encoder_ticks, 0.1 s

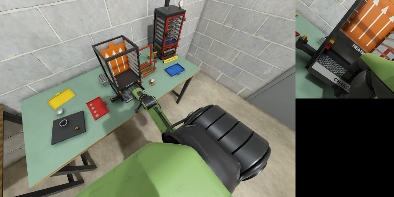R joints -7 6 116 -51 2, 505 -193 790, 36 -8 -93, 93 3 36, 14, tips 13 33 123, 23 61 125, 6 63 126, -10 38 59. Torso joints 668. Base. Head -33 57. Camera 109 -38 1410, 46 -30 -84, -54 -84 0
1970,2118,3365,1470,2067,14,13,33,123,23,61,125,6,63,126,-10,38,59,668,0,0,2048,1674,2696

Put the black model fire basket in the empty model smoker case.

2015,2109,3320,1474,2064,0,16,50,118,22,52,122,6,53,122,-10,38,58,668,0,0,2048,1674,2696
